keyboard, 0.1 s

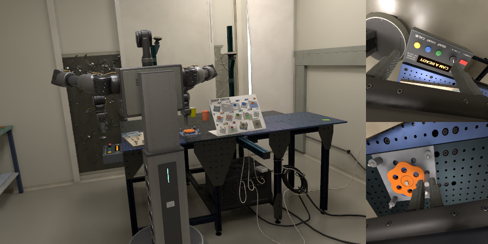R -9 486 2260, 0 100 0, -32 0 95, 10. L -582 425 1967, 0 100 0, -36 0 93, 102. Base. Camera 574, -1 20 98, 100 7 0

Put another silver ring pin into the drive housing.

R> f3 x10
